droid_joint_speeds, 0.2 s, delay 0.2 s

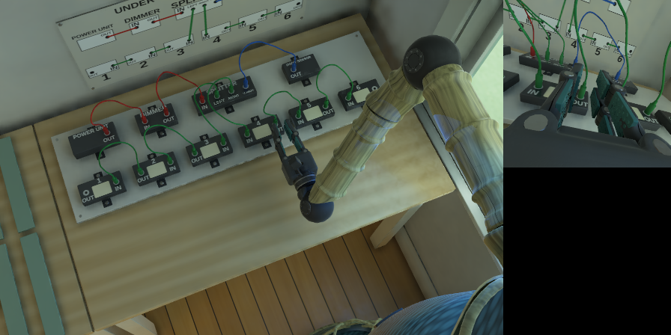R joints 87 18 32 108 -7 104 147, 744 -138 84, 98 -18 -4, -18 -98 0, 24. Torso joints 778. Camera 224 287 1571, 30 -19 -94, -53 -85 0

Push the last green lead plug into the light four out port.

[0.08, 0.06, 0.08, 0.44, 0.23, 0.03, -0.07, 0.41, -0.001]
